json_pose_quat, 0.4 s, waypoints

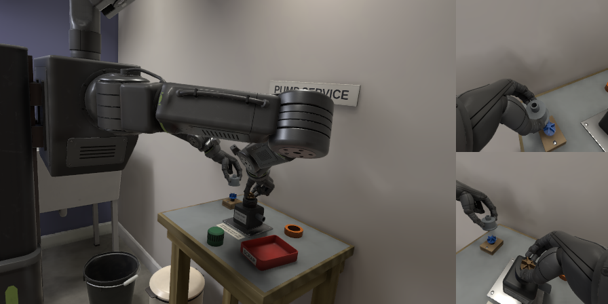R 496 -118 110, -3 46 -89, 100 5 0, 22, tips 13 21 105, 20 55 106, 5 56 106, -8 34 56, -18 33 50. L 564 52 97, 2 -50 -87, -100 -5 0, 30, tips 13 -17 104, 20 -60 105, 5 -59 106, -9 -36 47, -18 -35 43. Camera -112 -748 421, 61 76 -21, 79 -61 9
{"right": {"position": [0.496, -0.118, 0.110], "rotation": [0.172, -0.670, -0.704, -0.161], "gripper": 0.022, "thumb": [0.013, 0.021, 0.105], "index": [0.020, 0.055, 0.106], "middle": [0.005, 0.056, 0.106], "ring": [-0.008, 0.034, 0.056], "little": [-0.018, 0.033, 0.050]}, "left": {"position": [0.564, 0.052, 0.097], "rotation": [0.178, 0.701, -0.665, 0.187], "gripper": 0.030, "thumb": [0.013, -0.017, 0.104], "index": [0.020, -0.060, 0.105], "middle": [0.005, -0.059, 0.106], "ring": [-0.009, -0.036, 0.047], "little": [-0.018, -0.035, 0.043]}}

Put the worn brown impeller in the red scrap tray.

{"right": {"position": [0.495, -0.119, 0.122], "rotation": [0.172, -0.669, -0.704, -0.164], "gripper": 0.006, "thumb": [0.014, 0.038, 0.100], "index": [0.019, 0.045, 0.103], "middle": [0.005, 0.048, 0.102], "ring": [-0.008, 0.034, 0.052], "little": [-0.017, 0.033, 0.048]}, "left": {"rotation": [0.179, 0.697, -0.669, 0.186], "gripper": 0.015, "thumb": [0.014, -0.038, 0.099], "index": [0.019, -0.050, 0.103], "middle": [0.005, -0.049, 0.102], "ring": [-0.009, -0.035, 0.047], "little": [-0.018, -0.034, 0.044]}}
